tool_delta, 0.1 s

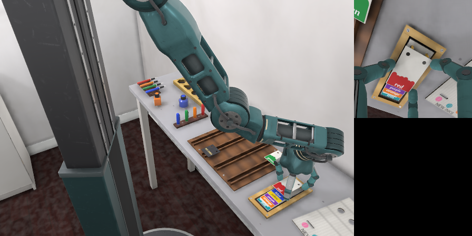R 319 721 610, 0 100 0, 48 0 -88, 70, tips 0 -44 152, 37 21 152, -38 22 152. Base. Camera 752, -3 58 81, 100 5 0

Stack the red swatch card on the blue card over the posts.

R507502502500500500497t500502500i499499500m501499500 B500500500
